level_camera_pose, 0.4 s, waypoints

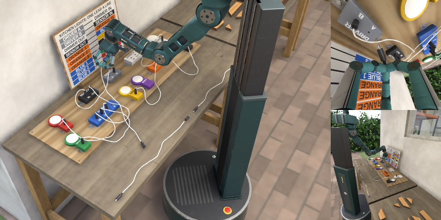R -307 1215 1498, -39 88 -28, -16 -37 -92, 0, tips 0 -6 136, 6 3 137, -7 4 137. Base. Camera 1346, 1 71 70, 100 -1 0
R423804624461588472484463408000t500500500i500500500m500500500 B500500500

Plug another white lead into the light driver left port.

R415813626456585470483459410030t500523477i470483461m530483461
